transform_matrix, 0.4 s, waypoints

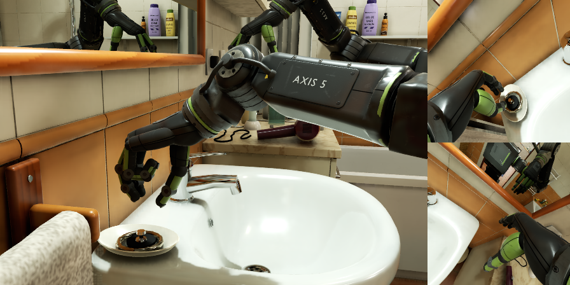R 518 -238 269, 0 0 -100, 100 0 0, 96, tips 15 -12 123, 21 106 124, 4 106 125, -13 107 122, -28 104 102. L 608 288 89, 21 -1 -98, -98 8 -21, 22, tips 15 -29 124, 24 -65 126, 6 -65 126, -10 -40 65, -22 -39 59. Camera 406 805 282, 20 -96 -21, -98 -21 1
right matrix: 0.001 1.000 -0.004 0.518 1.000 -0.001 0.000 -0.238 0.000 -0.004 -1.000 0.269; gripper: 0.096; thumb: 0.015 -0.012 0.123; index: 0.021 0.106 0.124; middle: 0.004 0.106 0.125; ring: -0.013 0.107 0.122; little: -0.028 0.104 0.102
left matrix: -0.079 -0.975 0.207 0.608 -0.997 0.079 -0.009 0.288 -0.007 -0.207 -0.978 0.089; gripper: 0.022; thumb: 0.015 -0.029 0.124; index: 0.024 -0.065 0.126; middle: 0.006 -0.065 0.126; ring: -0.010 -0.040 0.065; little: -0.022 -0.039 0.059

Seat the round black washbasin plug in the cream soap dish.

right matrix: 0.001 1.000 -0.002 0.517 1.000 -0.001 0.000 -0.237 0.000 -0.002 -1.000 0.269
left matrix: -0.080 -0.976 0.205 0.541 -0.997 0.080 -0.010 0.287 -0.007 -0.205 -0.979 0.145; index: 0.024 -0.066 0.126; little: -0.021 -0.039 0.059
